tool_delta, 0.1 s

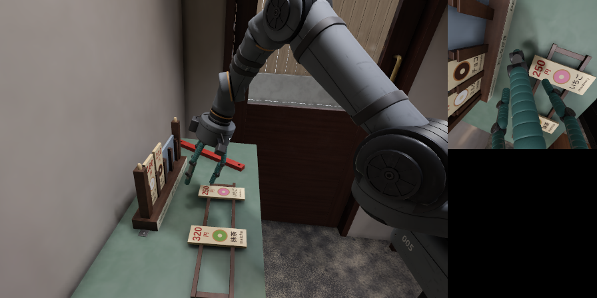R -60 430 606, -30 95 2, 53 15 83, 82. Camera 515, 2 48 88, 100 -5 0

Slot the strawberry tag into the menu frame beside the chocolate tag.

R484513510487477499500
